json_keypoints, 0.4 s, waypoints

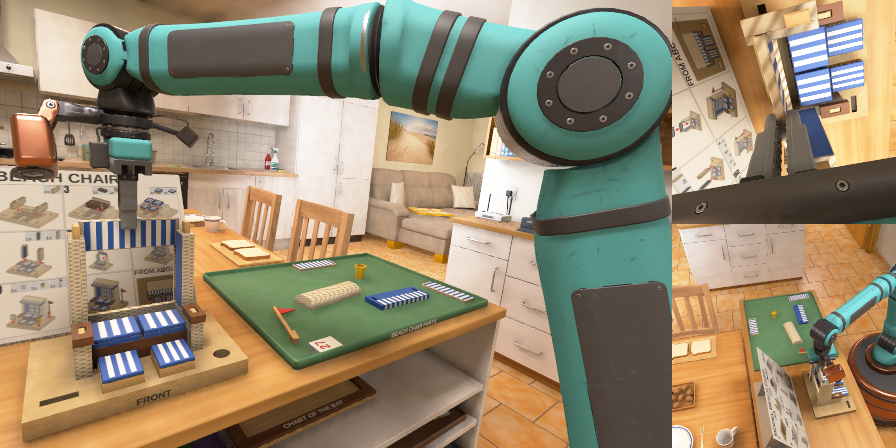R 464 605 1014, 0 0 -100, -91 -42 0, 7. Base. Camera -127 427 1136, 95 -24 -18, -22 -97 9
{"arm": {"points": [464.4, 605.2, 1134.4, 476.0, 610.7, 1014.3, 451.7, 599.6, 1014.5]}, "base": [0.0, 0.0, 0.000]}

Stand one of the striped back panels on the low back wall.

{"arm": {"points": [464.5, 604.8, 1088.1, 473.0, 609.1, 968.0, 454.8, 600.7, 968.1]}}
